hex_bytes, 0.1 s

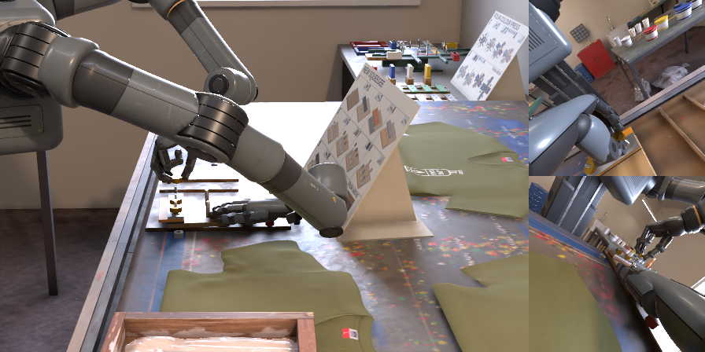R -28 681 1613, -26 95 18, -79 -32 53, 28, tips 58 103 74, 33 142 96, 6 153 101, -22 144 97. L -183 572 1731, -2 100 10, 100 1 8, 16, tips 17 -30 123, 25 -62 124, 6 -63 124, -14 -42 57. Base. Camera 657, 0 32 95, 100 0 0

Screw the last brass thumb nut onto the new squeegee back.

800800800800800800B5F8008008007FF8058108008008008008008008037F68097FB7F3800FE1800800800800800800800800800800800800800800800
